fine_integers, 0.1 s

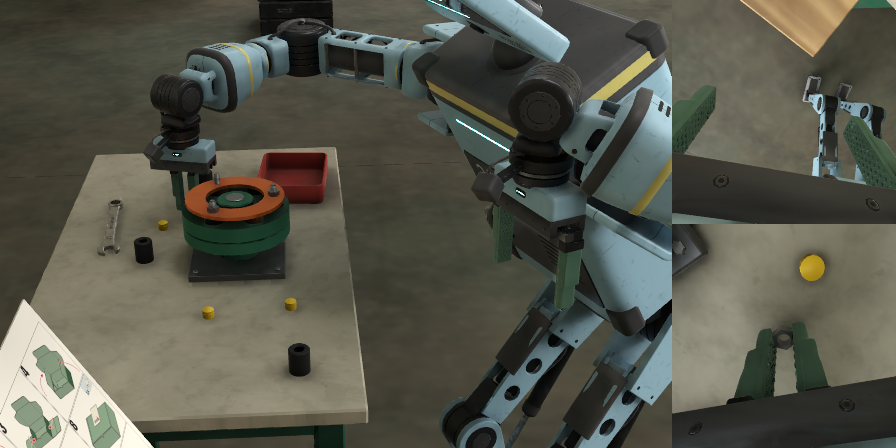R 529 -433 34, -1 0 -100, 78 -63 0, 16. L 362 393 250, 0 0 -100, 0 -100 0, 110. Base. Camera 993 1224 817, -38 -82 -44, -90 43 -2
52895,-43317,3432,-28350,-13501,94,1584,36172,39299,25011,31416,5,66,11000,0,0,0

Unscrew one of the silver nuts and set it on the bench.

52910,-43394,1566,-29009,-11990,108,784,36124,39298,24974,31415,5,57,11000,-1,4,0
